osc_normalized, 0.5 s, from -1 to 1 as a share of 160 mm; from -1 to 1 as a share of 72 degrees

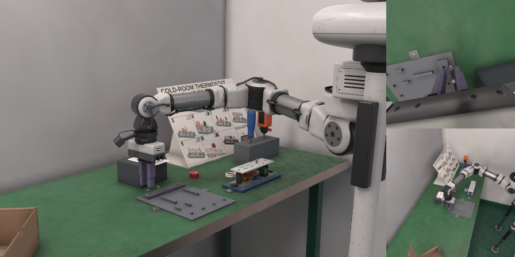R 727 252 846, -2 1 -100, 100 6 -2, 21. Base. Camera -295 1022 1284, 71 -67 -21, -68 -73 -1

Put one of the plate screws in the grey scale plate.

[-0.004, 0.003, -0.052, -0.007, -0.001, 0.000, 0.62, 0.000, 0.000, 0.000]
